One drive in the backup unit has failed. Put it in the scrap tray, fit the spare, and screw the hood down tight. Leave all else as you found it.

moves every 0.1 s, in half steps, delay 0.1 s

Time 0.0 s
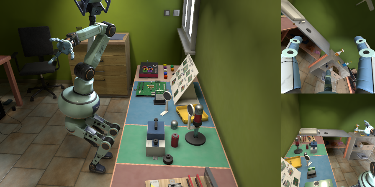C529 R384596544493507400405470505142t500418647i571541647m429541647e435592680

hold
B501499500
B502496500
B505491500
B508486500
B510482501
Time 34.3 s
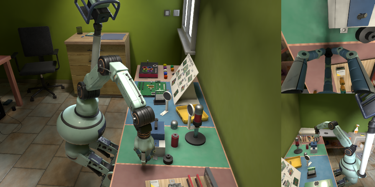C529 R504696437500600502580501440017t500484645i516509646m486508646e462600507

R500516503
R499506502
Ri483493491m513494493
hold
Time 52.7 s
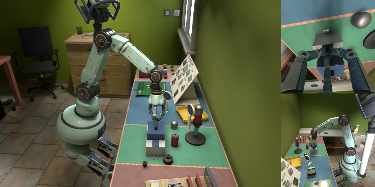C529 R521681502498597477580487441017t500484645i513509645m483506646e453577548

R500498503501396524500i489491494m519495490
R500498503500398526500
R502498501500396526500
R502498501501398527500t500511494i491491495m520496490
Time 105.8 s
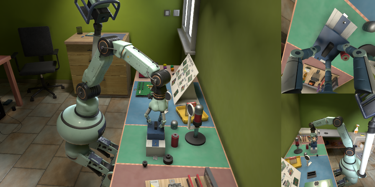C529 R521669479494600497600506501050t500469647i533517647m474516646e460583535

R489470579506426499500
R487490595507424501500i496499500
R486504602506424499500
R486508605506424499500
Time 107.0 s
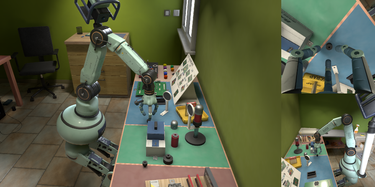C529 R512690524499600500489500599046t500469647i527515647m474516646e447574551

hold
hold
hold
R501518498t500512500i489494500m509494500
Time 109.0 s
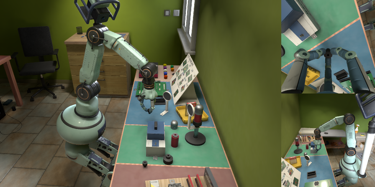C529 R513676521500600500458500591017t500484646i514507646m485509646e443573552

R539488408500452500500
R535518420500462500500
R525530441500474500500i481492489
R513522469498486499500
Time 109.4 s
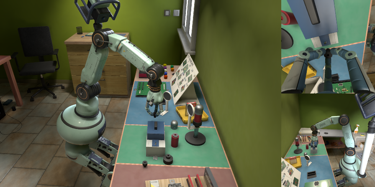C529 R520674504500600501431499572017t500484646i514507646m485509646e451576546

hold
R500500500
R500500500
R500502500
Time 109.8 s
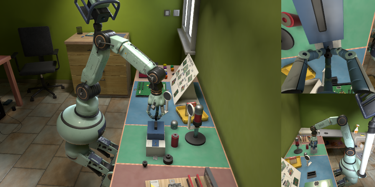C529 R521676502500600501428499570017t500484646i513508646m484509646e454578544

R499506502
R499510502
R498512499499504502500
R498512499499512502500
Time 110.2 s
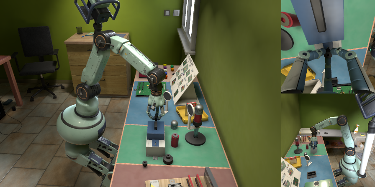C529 R521678502500600501428500570017t500484646i513508646m484509646e454578544

R500512500500518500500
R500512500500522500500
R500510500500524500500
R500508503500528500500
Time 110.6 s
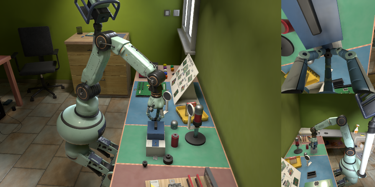C529 R521680501500600500439500579017t500484646i513508646m484509646e455579543

R500504503500542500500
R500504503502552501500
R500504503502538501500
R500504503500514500500
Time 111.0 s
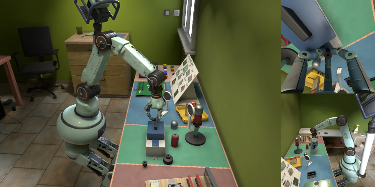C529 R521681502500600501466499594017t500484646i513507645m485509646e455579543

hold
hold
R502504501497524500500t500513494i482494491m517489490
R502502504494552501500
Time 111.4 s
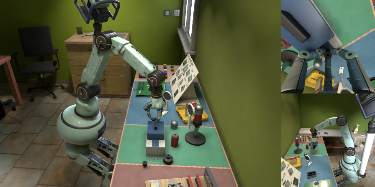C529 R521681502500600500471500596017t500484646i513507645m485509646e455579543

R503502505490580497500t500511494i483495491m516490490
R503502505485600496500m516491491
R502502507482612493500t500511494m515491491
R503502505480614489500i485495492
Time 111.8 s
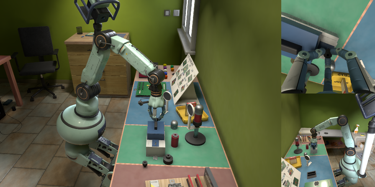C529 R521681502499600491533509594017t500483646i513507645m484508645e454578545

R502502504480614484500
R502500504481614479500i486496494m516492492
R503500503488612477500
R502500501493610476500
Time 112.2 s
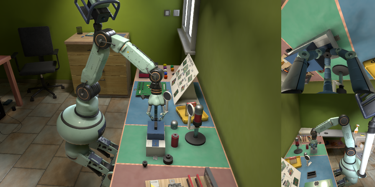C529 R521681503498598478593510535017t500483646i512507644m483508646e453577548

R501500498498610475500
R501500498497612472500i488495495m518491490
R500500500496612473500
R500500500498610475500
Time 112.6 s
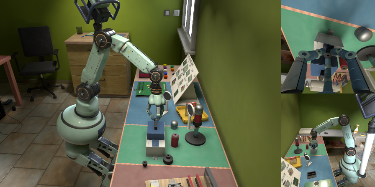C529 R522681503498597477589491455017t500484645i512508645m483509647e453577548

R500500500499612473500t499509496i487494493m518490489
R498500499499612473500
R498498499498610475500
R498496499498610475500
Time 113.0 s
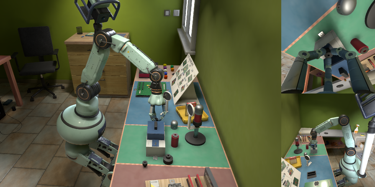C529 R522681503498597477523478405017t500485644i514508646m484510646e453577548

R498496499498610475500t499508497i484494492m516488489
R497494500498604475500
R497494500497564485500
R499494502499522494500
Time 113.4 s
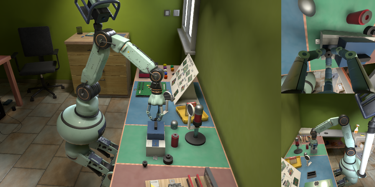C529 R522681502498597477448480417017t500484645i515508647m486510646e453577548

R499496502498504499500
Ri482496490m515488490
hold
Rt500507497i487496493m511491493
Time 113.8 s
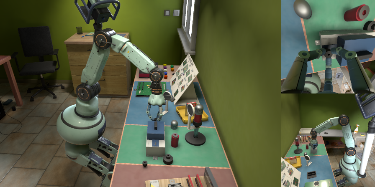C529 R522681502498597477444480420017t500484645i515508647m486510646e453577548

Rt500502499i495499498m504497498
R497498500499496502500t500499500i501500500m499501500
R496496502499486504500t500497500i503501500m497501500
R497492503499470507500t500495500i504502500m496502500
R499490502501440514500t500493500i506505499m495502500
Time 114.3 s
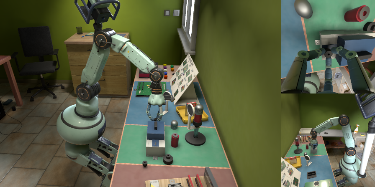C529 R522680502498597477447479418022t500482646i517508647m484511646e453577548

R500490500501412521500t500494501
R500494500501400524500i503503500m497501501
R500498500502398525500
R500500500502396525500
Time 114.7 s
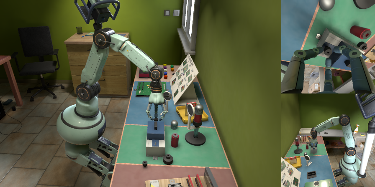C529 R521678503498597476503477403034t500475646i523513646m479513646e452576548

R500500500501396524500i499500500
R500500500501396524500
R500500500502396525500
R500500500502398525500
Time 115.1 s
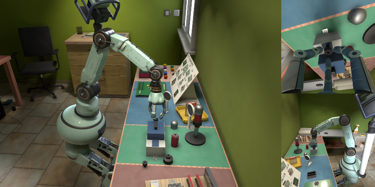C529 R521678503498597477574486434035t500475646i522513647m478513647e452576548

R500500500501396524500
R500500500501396524500
R500500500501398524500
R502502501501398524500
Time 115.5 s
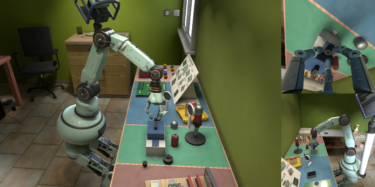C529 R521678503498597477600503505035t500475646i522513647m478513647e452576548

R500500500501398524500
R500500500500396526500
R500500500501398524500
R500500500502396525500
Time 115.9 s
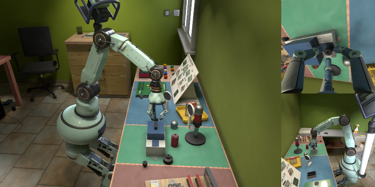C529 R521678503498597477567519572035t500475646i522513647m478513647e452576548

R500500500501398524500
R500500500501398524500
R500500500501398524500
R500504500501398524500
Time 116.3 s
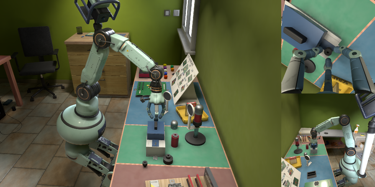C529 R522678503498597477493523597035t500475646i522513647m478513647e452576548

R500506500501396524500
R500508500501398524500
R498508499501404524500
R500506500501440514500
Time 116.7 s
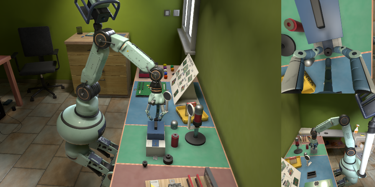C529 R522679503498597477425514564035t500475646i522513647m478513647e452577548

R500502500501478506500
hold
hold
R501502498t500504500i496497500m504497500
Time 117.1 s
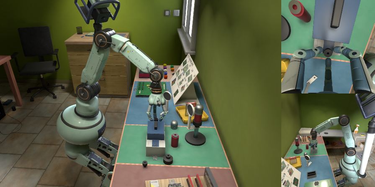C529 R521680503497597477409507541035t500475646i522513647m478513647e453577548

R501504498500504497500
R500502500501512496500t500504500i496497500m505497500
R500500500499526494500t500504500i495497500m504497500
R500500500499558486500t500501500i498499499m502499499
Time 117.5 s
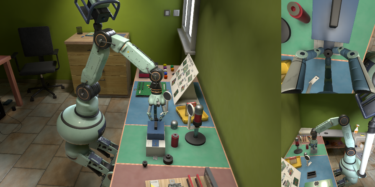C529 R521681502498597477412509547025t500479646i518510647m483510647e453577548

R502500501499586479500t500505498i493496497m507496497
R500500500499600476500t500509496i487494494m512493494
R500500500499604476500t500512494i483492491m515491491
R500500500499602476500m514492492
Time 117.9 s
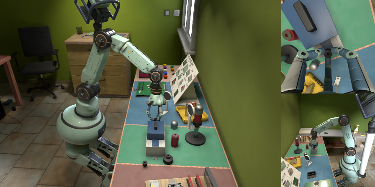C529 R522681502498597477460520589019t500481646i516508646m486508646e453577548

R500500500499602476500i485493492
R502498501499602476500t500511495i486493493
R502498501498606475500
R500500500498604475500
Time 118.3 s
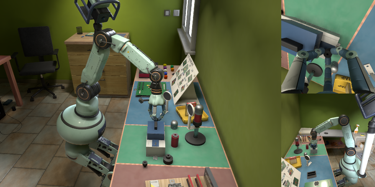C529 R522681502498597477537522590018t500482646i515507645m486508646e453577548

R500500500498604475500
R500498500499602476500i487495494m515492491
R500500500499602476500
R500500500498604475500
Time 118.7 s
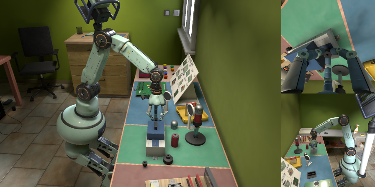C529 R522681502498597477592511537018t500482645i514507644m485508646e453577548

R502498501498604475500
R502500501498604475500i489493495m517491489
R500500500498602475500
R500498500498604475500
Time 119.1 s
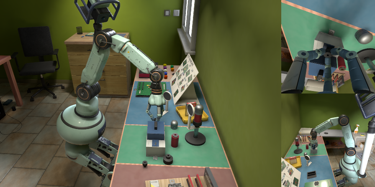C529 R522681502498597477592493462017t500484645i514508645m485508647e453577548

R500500500498604475500
R502500501498604475500t500508497m517489488
R502498501498604475500
R500500500498604475500t500507498i487492493
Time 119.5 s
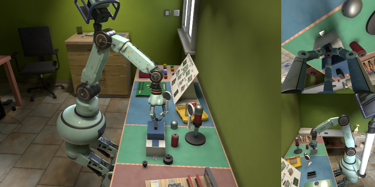C529 R522681502498597477536480409017t500485644i515509646m485509647e453577548

R500500500498602475500
R500500500496602476500
R500500500498596477500
R500500500499560486500t500506498i485492492
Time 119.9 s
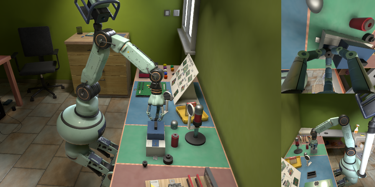C529 R522681502498597477460478411017t500485644i516509646m486510646e453577548

R500500500498522496500
Rt500504499i486494493m513490491
Rt500502500i488496494m511491493
Ri491496496m509493495
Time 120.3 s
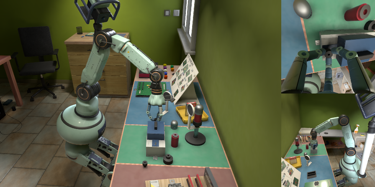C529 R522681502498597477444480420018t500484644i516509647m486510646e453577548

R500498500t500501500i497498499m503498499
R500496500500498500500t500499500i501500500m499500500
R500494500500488503500t500497500i503501500m498501500
R500492500499470507500t500495500i504502499m496502499
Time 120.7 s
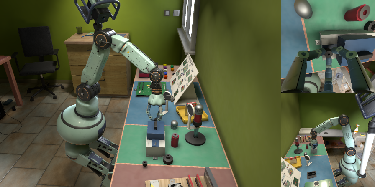C529 R522680502498597477445480419021t500483645i517509647m485511647e453577548

R499490502499440514500t500492500i505503499m494503499
R499492502501412521500t500495501m495502500
R500496500501400524500i502502500
R500498500501398524500t500499501
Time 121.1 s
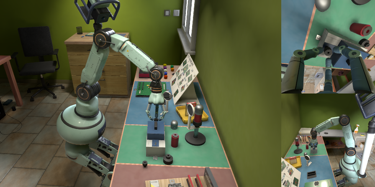C529 R521679503498597477494477403033t500476645i522512646m479513646e452577548

R500498500502396525500t500499501m499500500
R500500500502396525500
R500500500501398524500
R500500500501398524500
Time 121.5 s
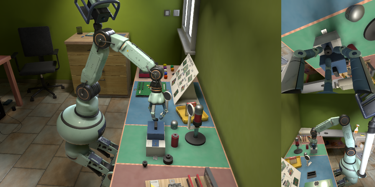C529 R522678503498597477567484427035t500475646i522513646m478513646e452577548

R500500500501398524500
R500500500501398524500
R500500500501398524500
R500500500502396525500
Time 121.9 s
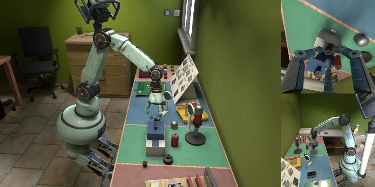C529 R522678503498597477600500494035t500475647i522513646m478513646e452576548

R500500500502398525500
R500500500501398524500
R500500500501396524500
R500500500501398524500
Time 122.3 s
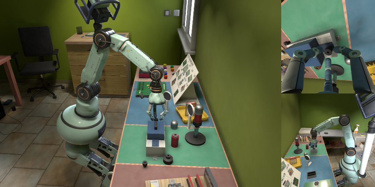C529 R522678503498597477574517565035t500475647i522513646m478513646e452576548

R500500500501398524500
R502500501501398524500
R500500500501396524500
R500502500501396524500
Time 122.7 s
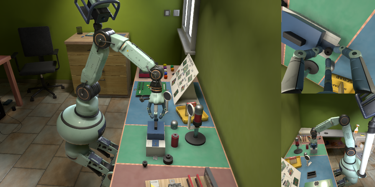C529 R522678503498597477504523597035t500475647i522513646m478513646e452577548

R500504500501398524500
R500506500501396524500
R500508500501398524500
R498508499501404524500
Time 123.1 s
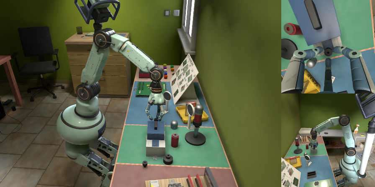C529 R522679503498597477432516571035t500475647i522513646m478513646e452577548

R500504500501440514500
R500500500499478504500
R500500500
R500500500500500500500
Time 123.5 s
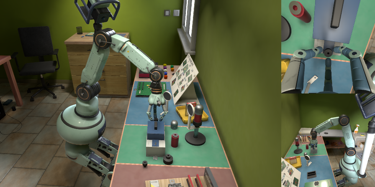C529 R522680503498597476409508542035t500475647i522513646m478513646e453577548

hold
hold
R500504500t500505500i496498500m503497500
R501506498500502500500
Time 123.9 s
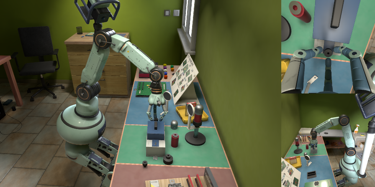C529 R522680503498597477410508542034t500475647i522512646m478513646e453577548

R501504498500512497500t500505500i496498500m503498500
R500502500501526493500t500505500i496498500m504498500
R499500502499556486500i496498500m504498500
R500500500498586480500t500501500i499499500m501500500
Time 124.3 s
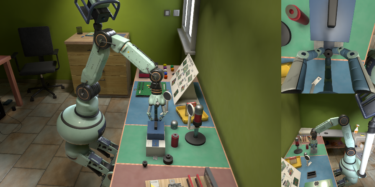C529 R522681502498597477417511555023t500481647i518510647m482510646e453577548

R500500500499600476500t500505497i494497497m505498497
R500500500499604476500t500510495i488494494m510494495
R499500502499604476500t500513493i484492491m513492492
R499500502499604476500
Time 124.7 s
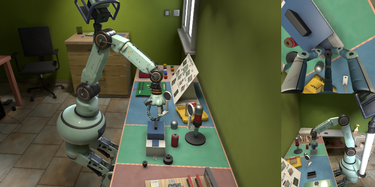C529 R522681502498597477479522595019t500482646i516508646m486508645e453577548

R500500500498602475500i487494493m511494494
R502498501498602475500i488495494
R502498501499602476500m512494493
R502498501499602476500i489495495
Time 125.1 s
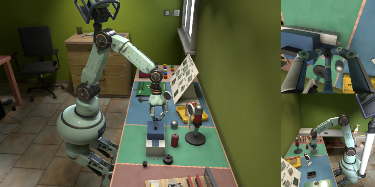C529 R521681502498597477555521581018t500482646i514508644m485508645e453577548

R502498501498604475500
R502500501498604475500
R502500501498604475500m513492492
R502498501498604475500
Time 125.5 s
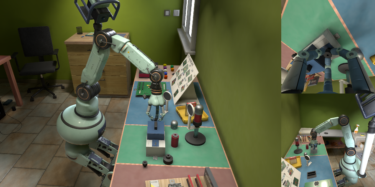C529 R521681502497597477598507518018t500483645i514508644m485508646e453577548

R502498501498602475500
R502500501498602475500t500510496m515491491
R500500500498604475500
R501498498498604475500
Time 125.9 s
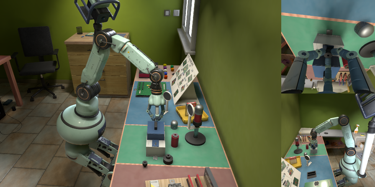C529 R521681502497597477583489445018t500484645i514509645m484509646e453577548

R501498498498604475500i490492495m516490490
R501500498498602475500
R501500498498602475500t500508497i488493494
R500500500498602475500
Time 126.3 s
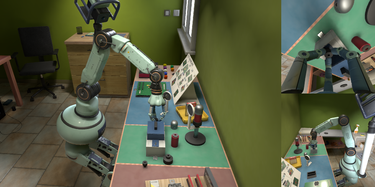C529 R521681502498597478518478404018t500485644i515509646m486510646e453577548

R500500500498604475500
R501500498498598477500i486493493m514488490
R501500498497562487500
hold
